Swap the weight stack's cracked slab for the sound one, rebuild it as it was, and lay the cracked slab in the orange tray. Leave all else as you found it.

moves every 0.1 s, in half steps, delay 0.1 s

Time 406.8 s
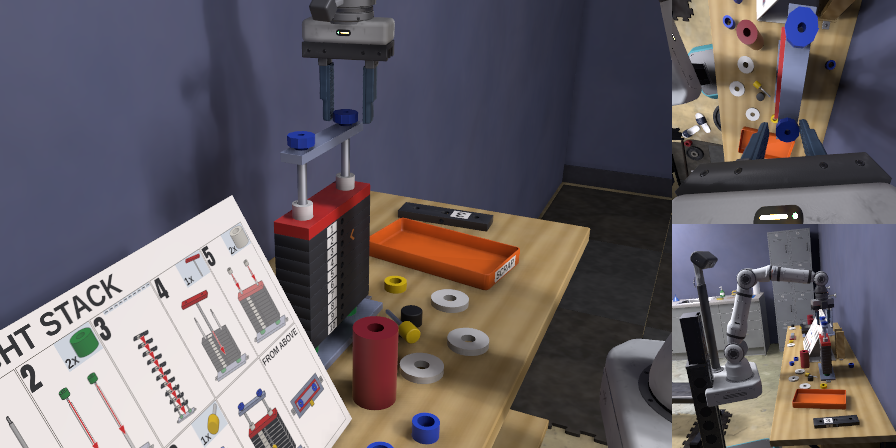C523 R501564489500600500407500537043e583497445

R504498500500622500500
R504498500500620500500
R504500498500620500500
R502500499500620500500
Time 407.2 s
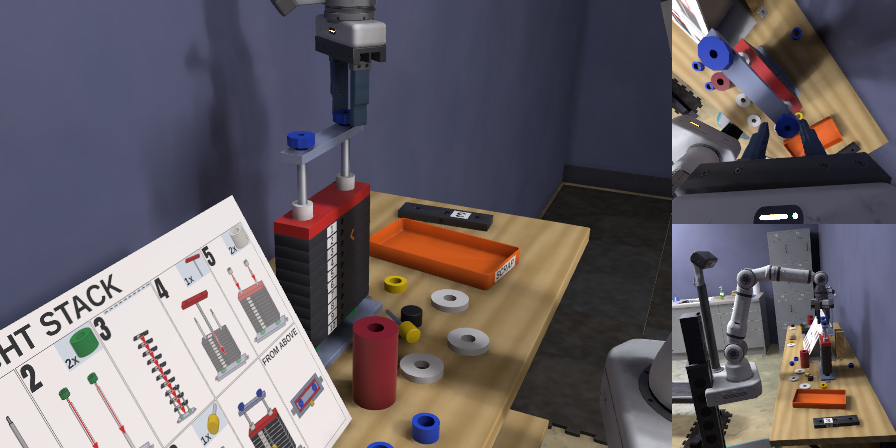C523 R502564489500600500474500597042e584497445

R500500500500612500500
R500498500501572502500
R500498500500530500500
hold
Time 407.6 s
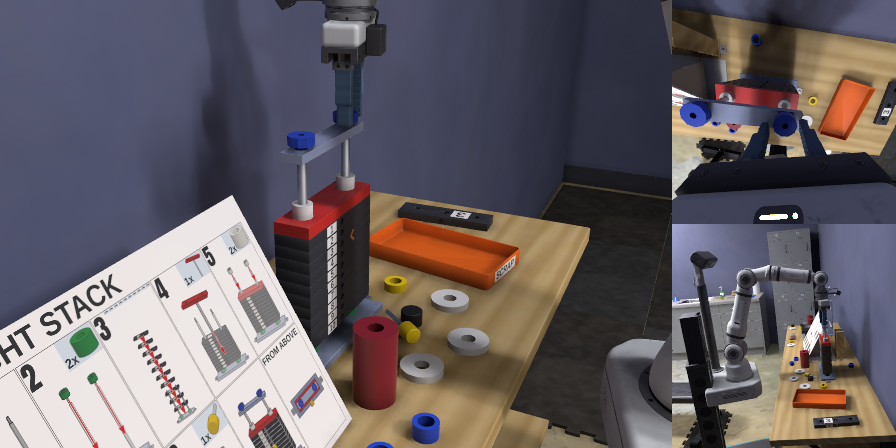C523 R502564489500600500527500596042e584497445

R500500500500500500500
hold
hold
R500500500500498500460
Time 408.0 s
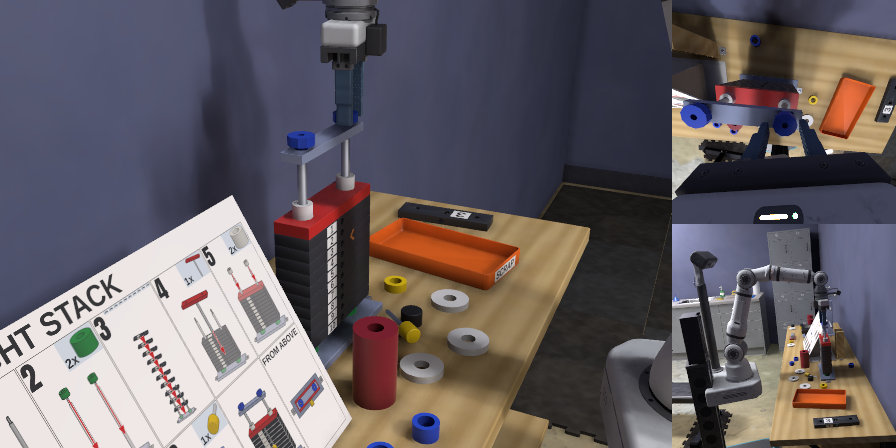C523 R502564489500600500527500596042e584497445

R500500500500498500460
R500500500500496500460
R500500500500486500463
R498500496500450500500
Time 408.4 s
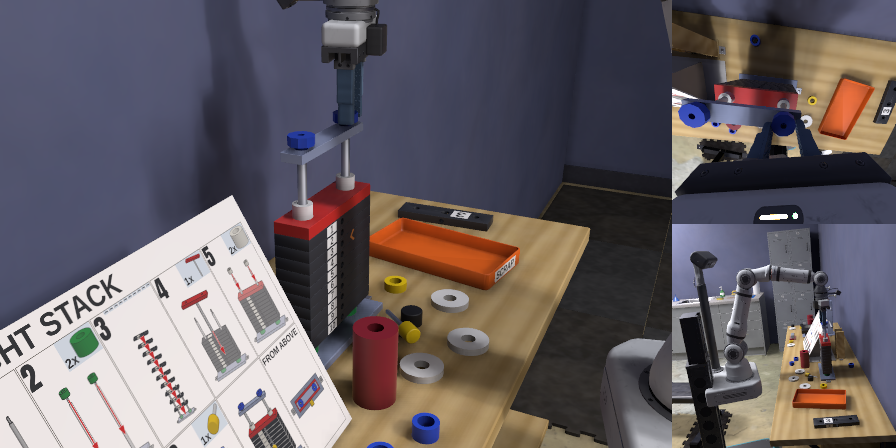C523 R502564490500600500523500597032e584497445

R498500496500412500500
R497500495499386498500
R498500492499378498500
R499500489499376498500
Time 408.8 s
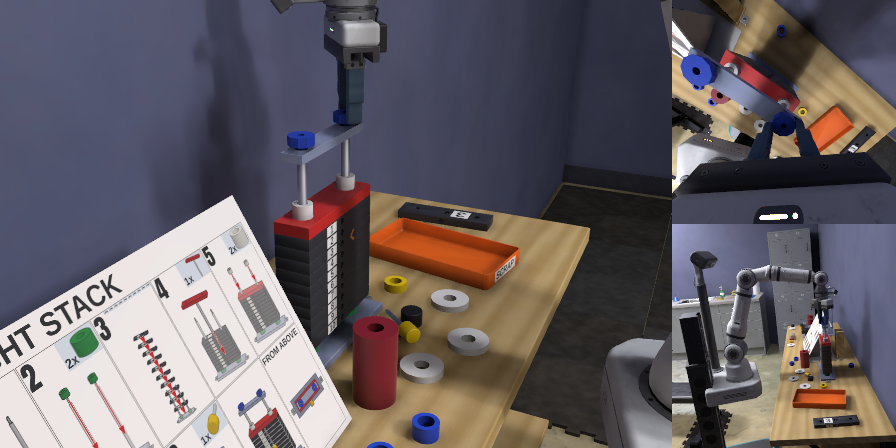C523 R502564491500600501457499590032e583497445

R500500487497376499500
R502500486497376499500
R503500485496376497500
R505500484498376496500
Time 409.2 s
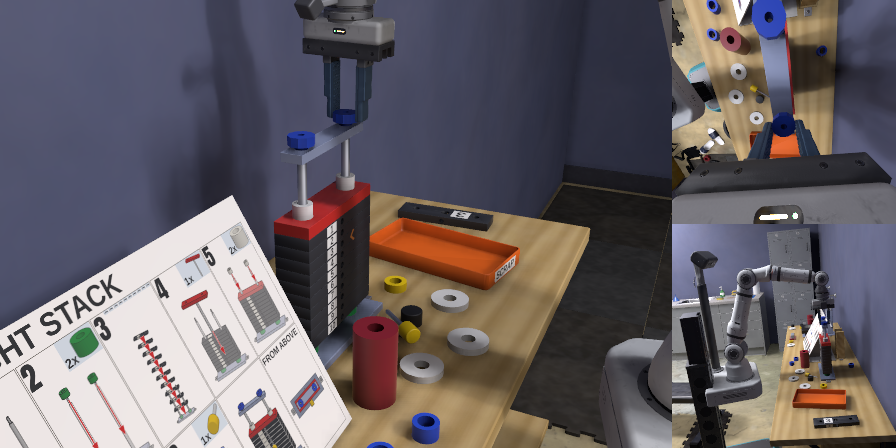C523 R501564491499600502404498528032e584497445

R509500482498376496500
R511500481497378495500
R513500482497378495500
R514500484496376493500
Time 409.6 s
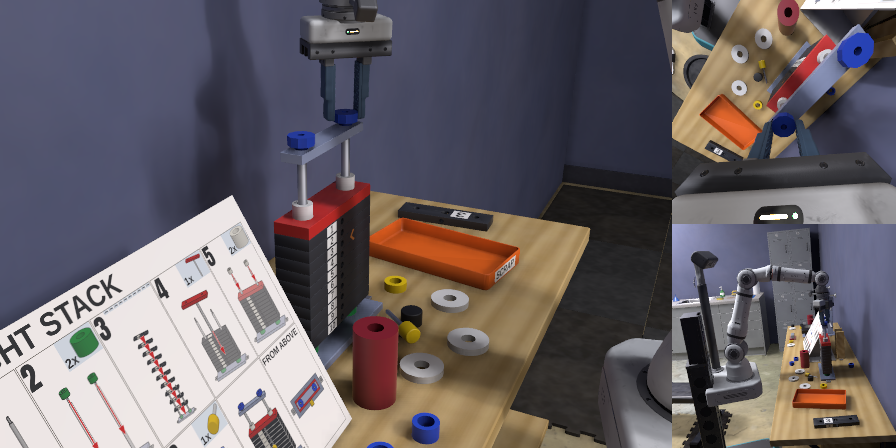C523 R500564491497600502414499448031e584497445

R517500485498376492500
R520500486498376492500
R520500487501378493500
R521500489501378493500
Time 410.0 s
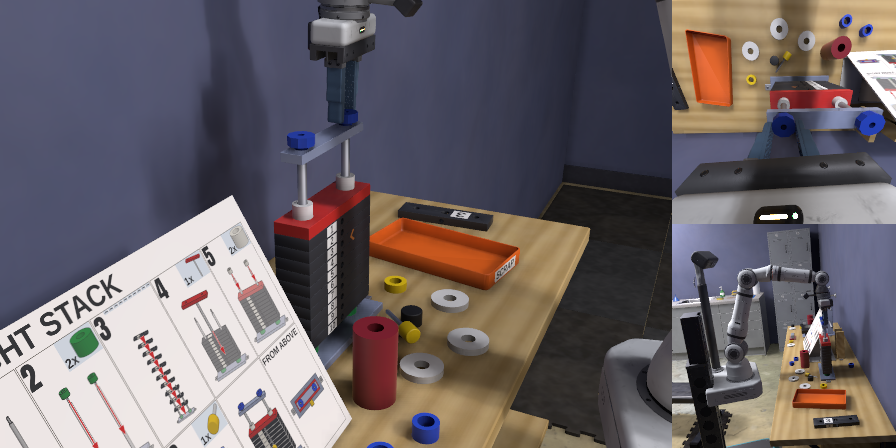C523 R499563490497600500481500402031e584497445

R522500491501378493500
R521500494503378492500
R521500496504378494500
R521500496504378494500
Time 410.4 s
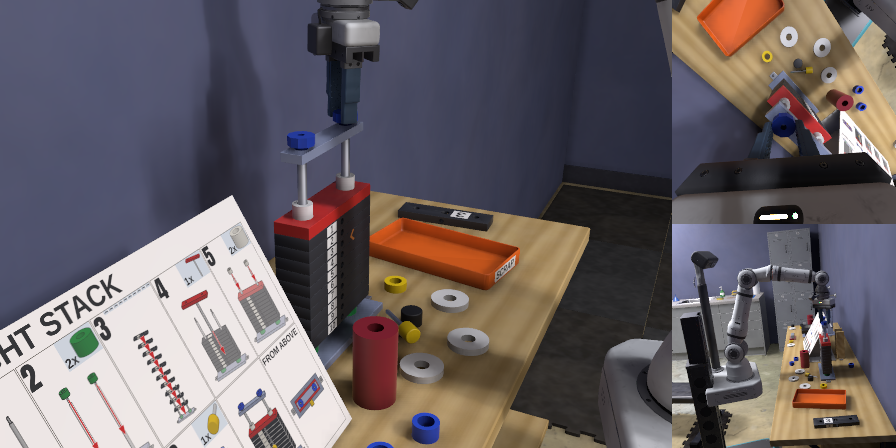C523 R500563489498600500560501420031e583497445

R520500499502378495500
R518500500503378496500
R516500501503378496500
R514500502503378496500
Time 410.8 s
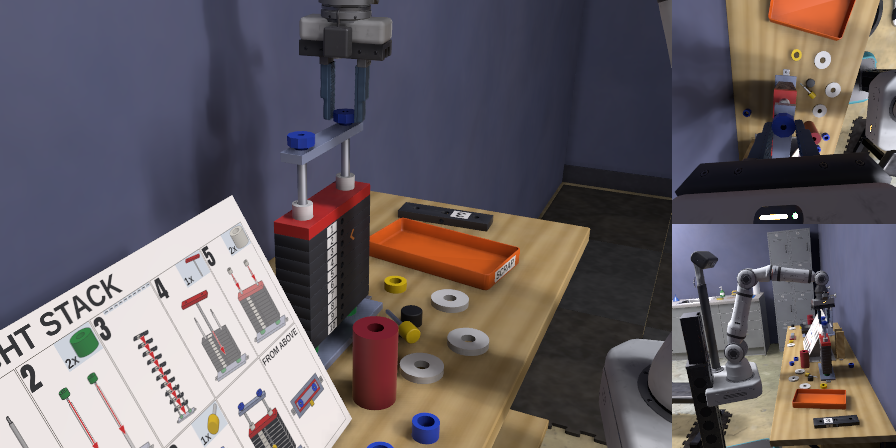C523 R500563489498600499600502491031e584497445

R513500503503378496500
R510500502503380496500
R508500503503388496500
R507500501503426496500
